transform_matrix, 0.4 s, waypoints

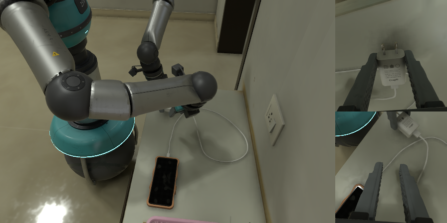R 376 -165 161, -26 46 -85, 87 49 1, 25. L 318 -23 50, 21 -3 -98, 17 99 1, 41. Camera 399 -702 714, -7 69 -72, 100 9 0
right matrix: -0.422 0.870 -0.255 0.376 0.739 0.493 0.459 -0.165 0.525 0.005 -0.851 0.161; gripper: 0.025
left matrix: -0.963 0.165 0.214 0.318 0.163 0.986 -0.028 -0.023 -0.215 0.008 -0.976 0.050; gripper: 0.041

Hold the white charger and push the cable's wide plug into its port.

right matrix: -0.340 0.915 -0.217 0.375 0.768 0.404 0.497 -0.189 0.542 0.002 -0.840 0.175
left matrix: -0.971 -0.061 0.229 0.319 -0.057 0.998 0.025 -0.026 -0.230 0.011 -0.973 0.033; gripper: 0.031
